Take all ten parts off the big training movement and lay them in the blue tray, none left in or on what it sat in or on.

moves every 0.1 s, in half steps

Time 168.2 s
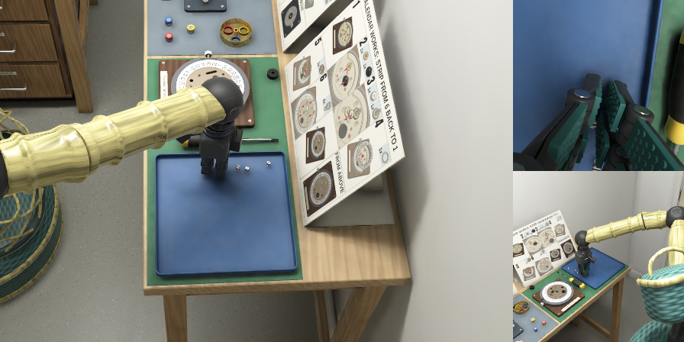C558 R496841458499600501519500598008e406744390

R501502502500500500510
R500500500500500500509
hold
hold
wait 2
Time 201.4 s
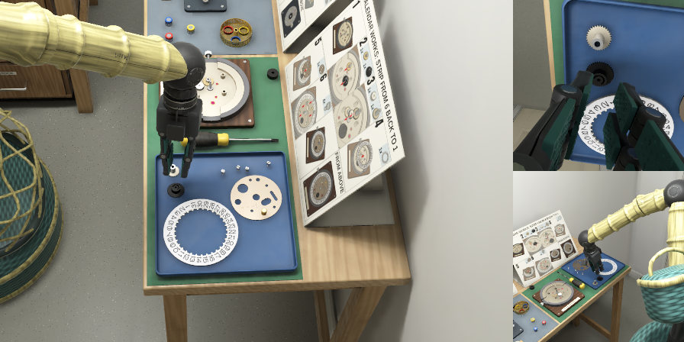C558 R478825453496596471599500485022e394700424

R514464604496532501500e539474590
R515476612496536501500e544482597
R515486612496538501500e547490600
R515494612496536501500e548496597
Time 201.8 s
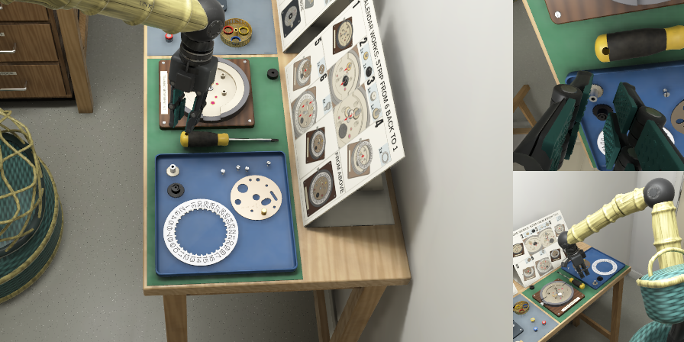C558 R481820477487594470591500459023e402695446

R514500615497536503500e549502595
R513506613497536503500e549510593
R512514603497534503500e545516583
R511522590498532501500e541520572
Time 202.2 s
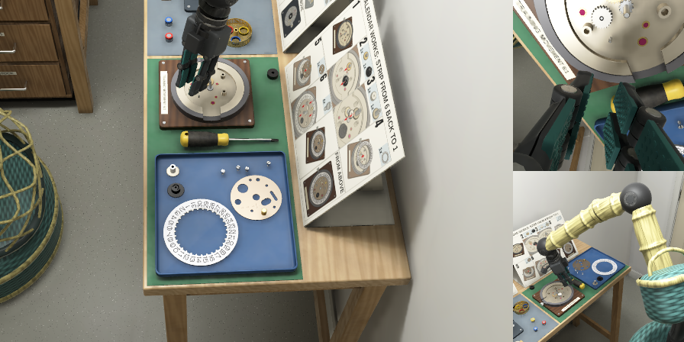C558 R483822501477593472577500436022e412696467

R509528563498530501500
R505528536499524503500
R501518515501514502500
hold
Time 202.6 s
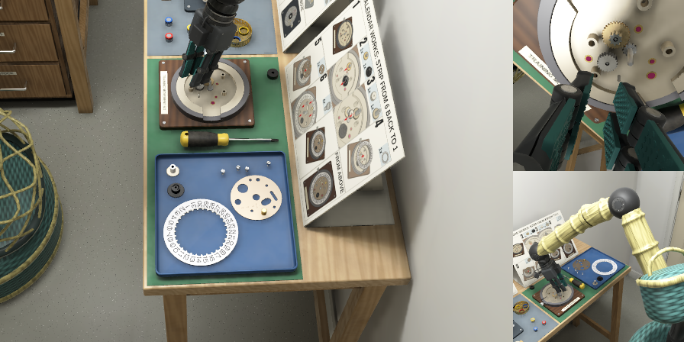C558 R485827508472593475567500426022e418700476

hold
hold
R501514502
R501530502
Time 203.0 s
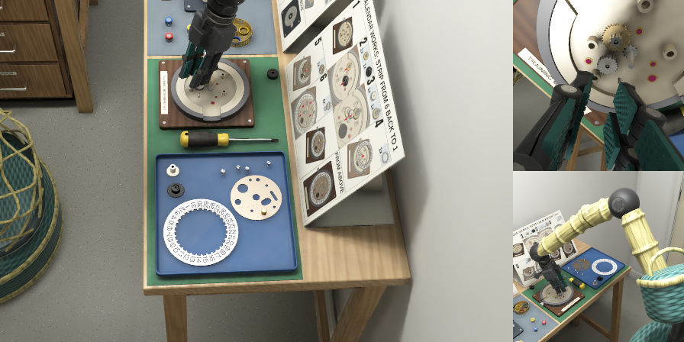C558 R484829509472593475567500426023e419701476

R500534500
R498528501
R498520501
R500514500
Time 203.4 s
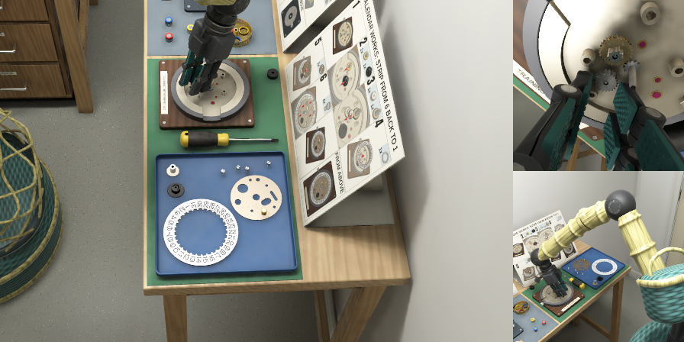C558 R484834508472593475567500426022e422703477

R501508502
R501504502
hold
R498500501499500498477
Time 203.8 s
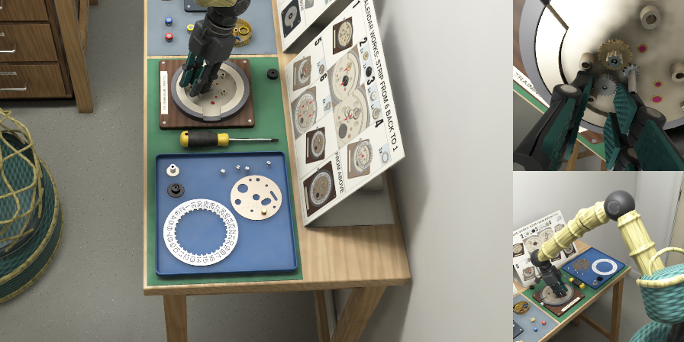C558 R485835509472593475567500426022e422704478

hold
R500500500500500500500
hold
hold
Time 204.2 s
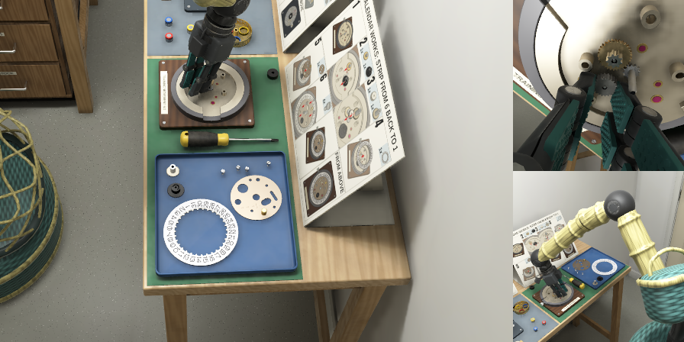C558 R484835509472593475567500426018e422704478

hold
R500488500
R500476500
R498466501
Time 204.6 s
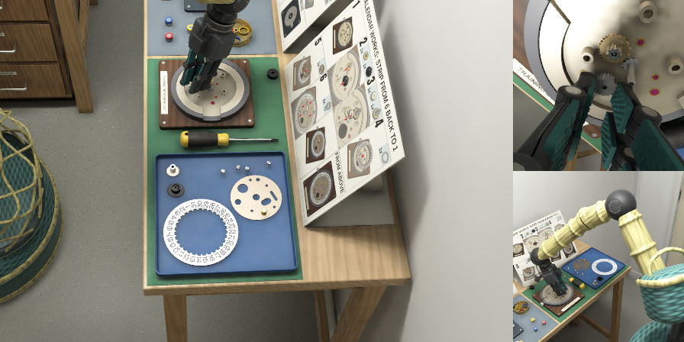C558 R485833508472593475567500426017e421702477

R499460498
R501456480500494500500e479484474
R501458457500488500500
R502468426500486500500
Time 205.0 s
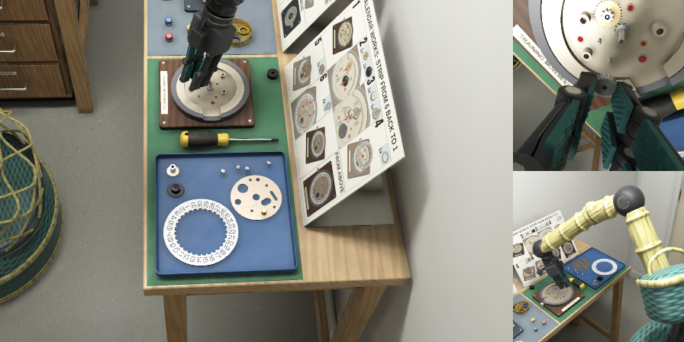C558 R485823502474593474571500430018e416699472

R504480404500484500500
R504490393498480501500
R503500390498480501500e479502429
R503510390498480501500
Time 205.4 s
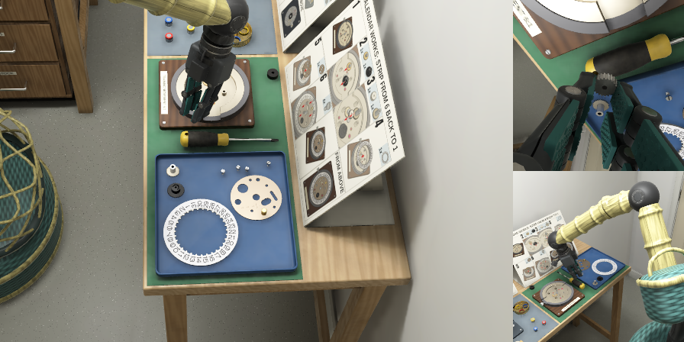C558 R486822478478593470581500441018e411697457

R503522392498480501500
R502534405500480500500
R501542425500480500500e501518452
R500542451497484499500e508518471
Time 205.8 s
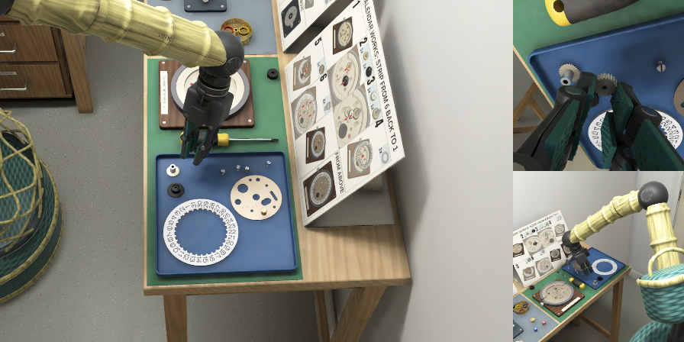C558 R486829458482593468588501453017e409701444

R501538476497486499500
R500522494
hold
hold
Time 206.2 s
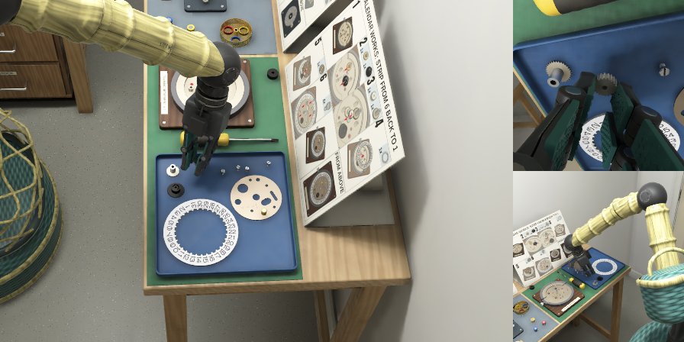C558 R487833457484593466591500458017e411703443

R500500500
hold
hold
R499510503
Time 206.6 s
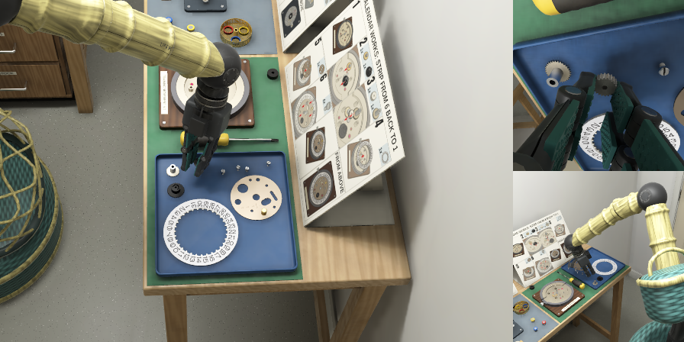C558 R487834456484593466590500457017e411703442

R499520503
R500524500
R502522499
R500516500
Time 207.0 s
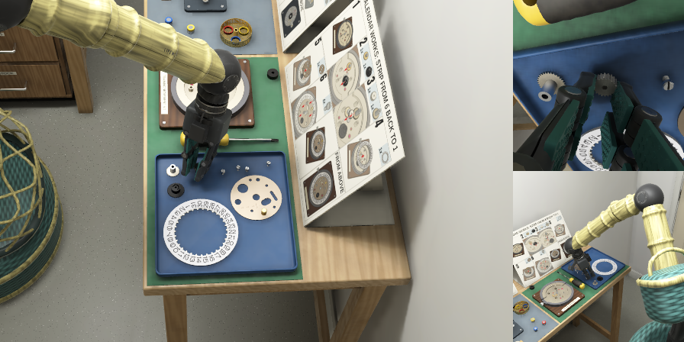C558 R487839456484593466590500457017e414705443

R501510502
hold
R498502501500500500510
R498500501500500500508
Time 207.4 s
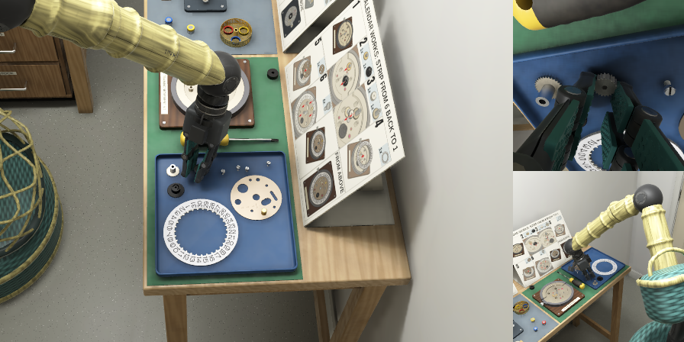C558 R487840457484593466590500457022e415705444

hold
hold
hold
R500500500
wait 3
R498492501
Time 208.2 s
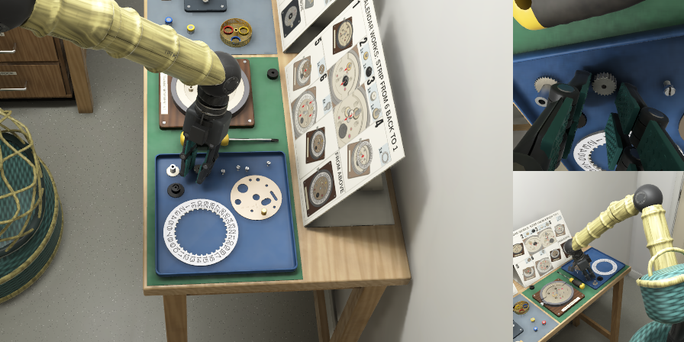C558 R487840457484593466590500457026e415705444

R499482503
R499474503
R501468502502498499490
R501454515504490499500e472484483
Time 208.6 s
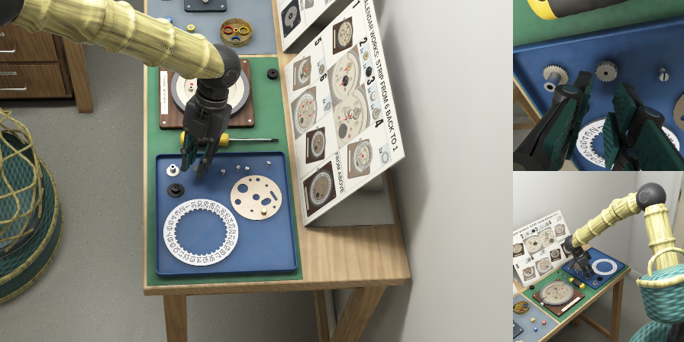C558 R487834457485593467591500459016e412703443

R503444531506480498500
R507444562507472497500
R510454593509468496500
R512466609510466498500e499494515
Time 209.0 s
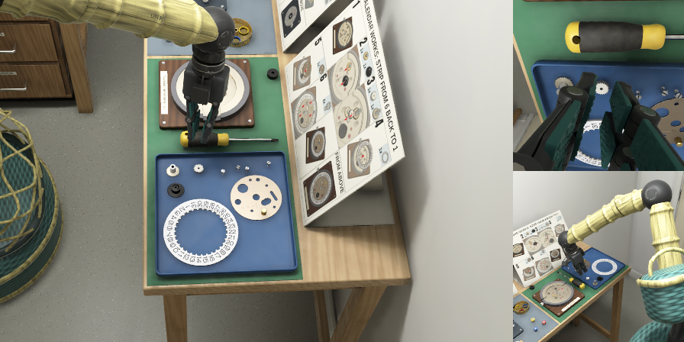C558 R489823473494595470598499480016e406699443

R511480613511466500500e512502515
R511494613513464499500e522508519
R512502615513464499500e528512522
R512512609513466499500
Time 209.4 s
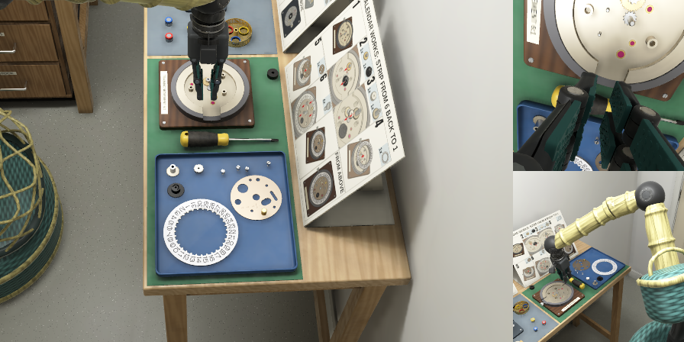C558 R491821498502597477600500507016e411700448

R510522593513468501500
R505530564511472502500
R504532537509476501500
R502520516506486500500
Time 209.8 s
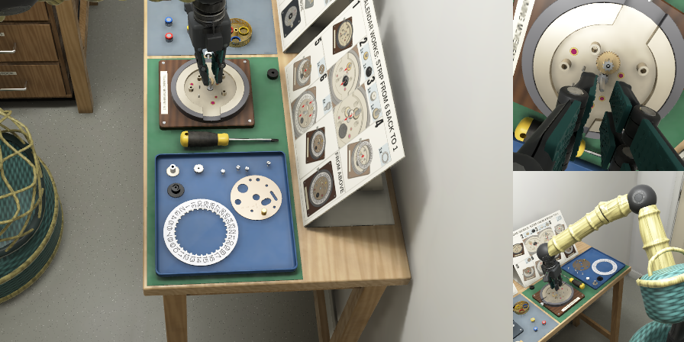C558 R492827511504599484596500527016e417704451

hold
R498500501
hold
R501504502
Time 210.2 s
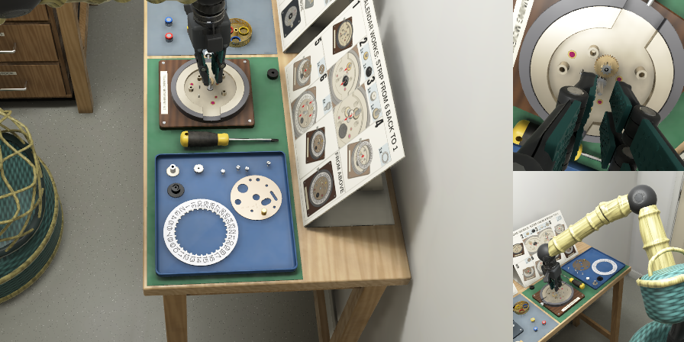C558 R492827511505599485596500527016e418705450

R501516502
R500528500
R500530500
R500526500e513512501
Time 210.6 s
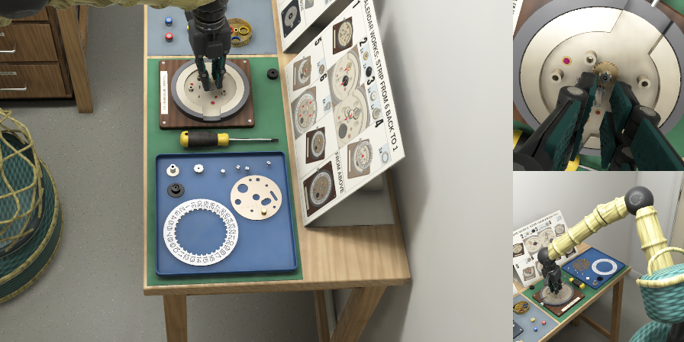C558 R493833511505599485596500527016e420706452

R498520501e513512499
R498516501
R498510501
hold
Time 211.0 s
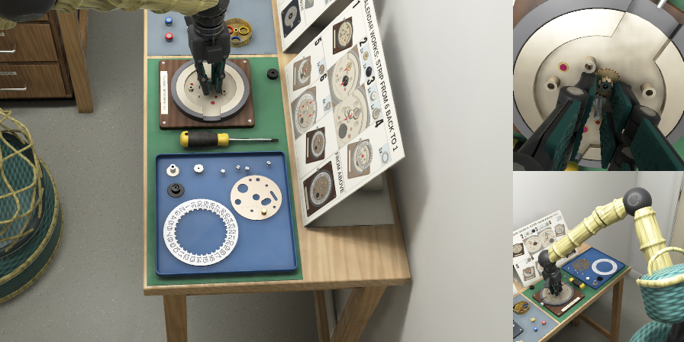C558 R492836511505599485596500527016e422708452

R500500500
R500500500500500500484
hold
hold
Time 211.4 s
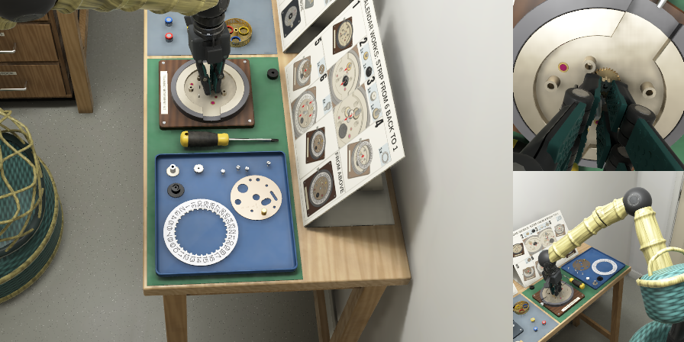C558 R492836511505599485596500527009e422708452

hold
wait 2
R500488500
R500474500
R498462501
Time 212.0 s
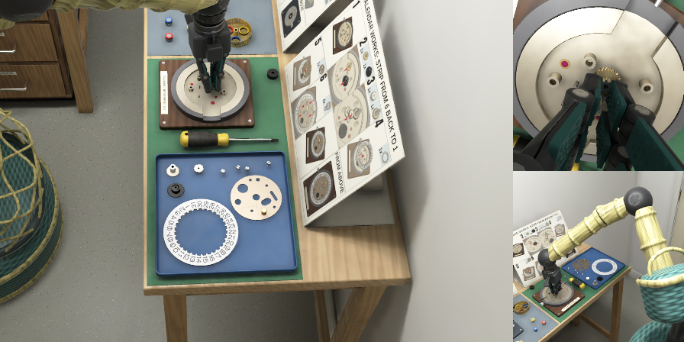C558 R493834511505599485596500527009e420707451

R499458498
R502458478
R504460454
R502470422e469502437
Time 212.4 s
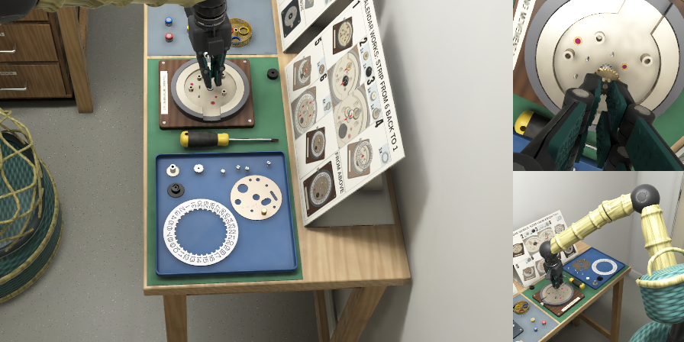C558 R493825506505599485596500527009e415704446

R504478400e466508423
R507488390e465512421
R506496386e467516425
R506502386e466518429
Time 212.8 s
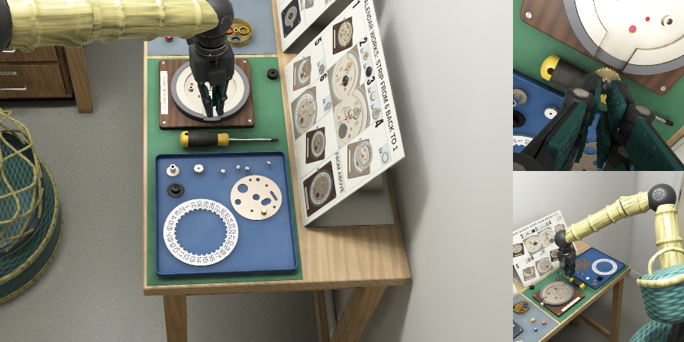C558 R494822485505599486596499527009e407707427

R506506386e470522432
R506514386e471524436
R504522389e475528441
R505532402e482530449
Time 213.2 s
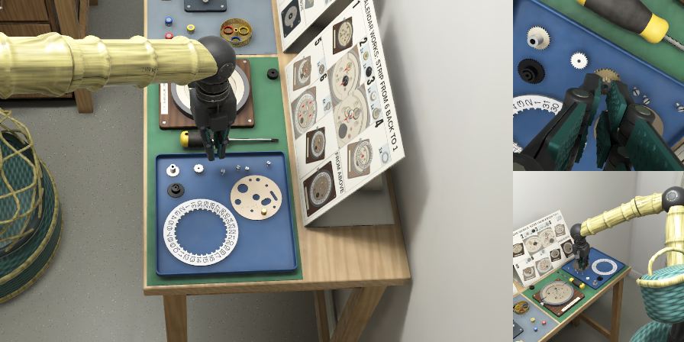C558 R496825457504599486596500527009e401713412

R504538417e491530459
R503540445
R500538472
R501522491
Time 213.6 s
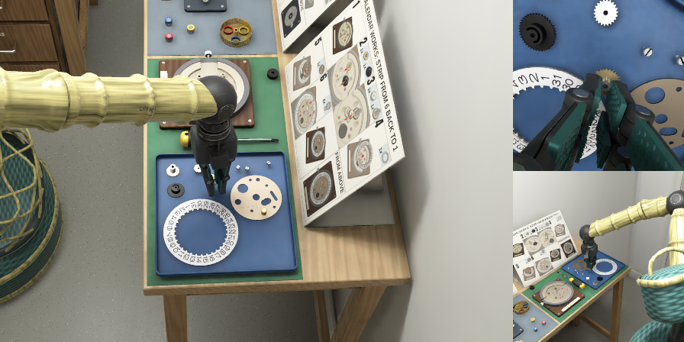C558 R496833444504599486596500527009e400719406

hold
R499498503
hold
hold
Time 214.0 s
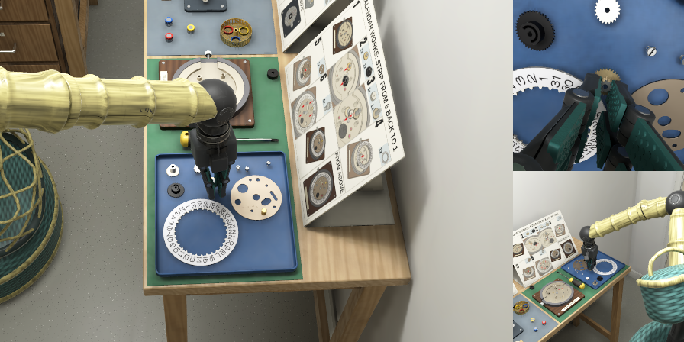C558 R496835443505599485596500527009e400719406

hold
hold
R499498503
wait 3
R500510500
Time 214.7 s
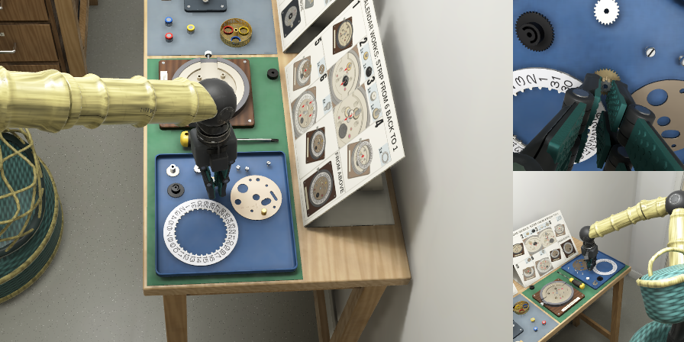C558 R496835444505599485596500527009e400719406

R500520500
R499524503
R499520503
R498514501
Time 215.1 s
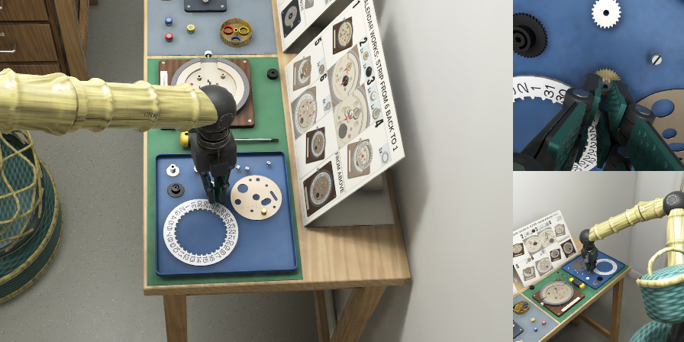C558 R496840444504599485596500527009e403720406

R498510501
R500508500
R501504502500500500510
R501500502500500500508
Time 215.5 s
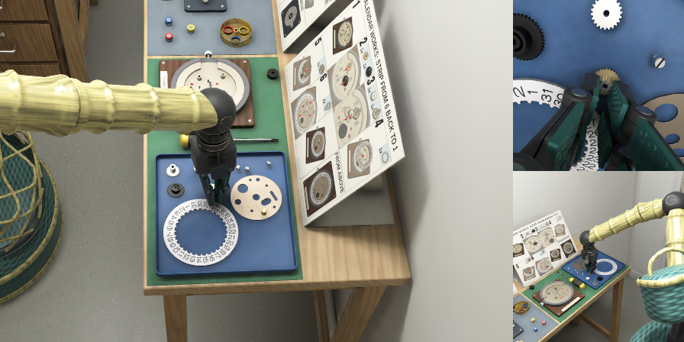C558 R497841444504599485596500527017e403720407

Re500504494
R498498501
hold
hold
hold
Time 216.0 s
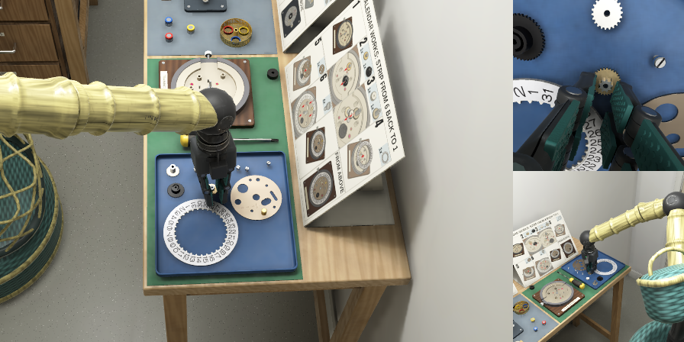C558 R496841444504599485596500527017e403721406

R501486502
R500470500
R494452502
R490438502503500501540e466488485
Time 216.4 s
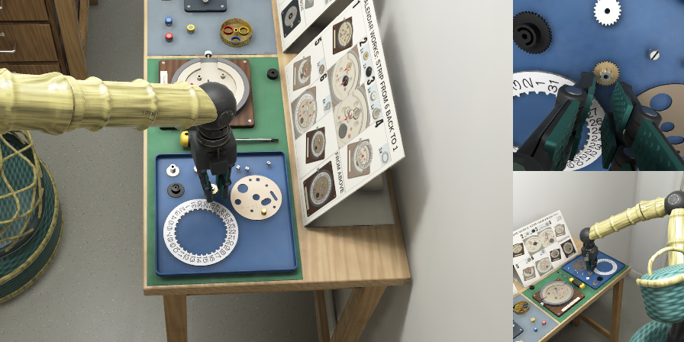C558 R496835444505599485596500527017e400719406

R481424501508500503540
R471418498512500504540
R466420500515500505540
R467426502515500505540e446508461
